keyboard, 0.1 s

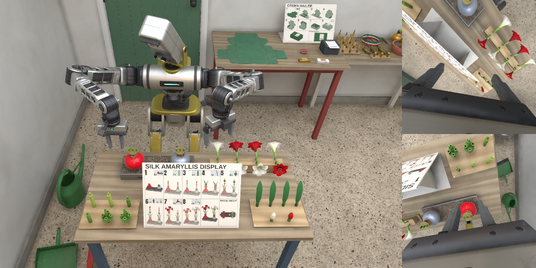R -334 955 940, 0 100 -7, -100 0 -1, 40. L 97 875 918, 0 100 0, 83 0 56, 110. Base. Camera 1254, 2 68 73, 100 -3 0

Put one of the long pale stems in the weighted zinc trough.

R> w1 L> a1 s1 B 2 0 0.5
